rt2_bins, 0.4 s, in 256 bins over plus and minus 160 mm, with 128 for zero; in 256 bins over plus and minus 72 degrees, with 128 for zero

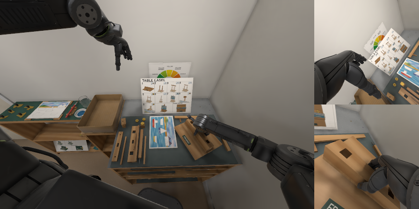R 532 -135 93, -12 16 -98, 68 -70 -20, 34, tips 14 17 105, 18 63 106, 4 63 106, -10 62 102, -23 62 91. L 499 273 530, 0 0 -100, -100 0 0, 81, tips 13 10 103, 18 -89 104, 3 -90 105, -11 -90 102, -24 -88 86. Base. Head 17 46. Camera 133 23 723, 66 20 -72, 29 -96 0

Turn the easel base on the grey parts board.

0 122 131 126 128 128 94 197 128 128 128 128 128 128 128 128 128 128 128 128 128 128 128 128 128 128 128 128 128 0 128 128 128 128 128 128 128 128 128 128 128 128 128 128 128 128 128 128 128 128
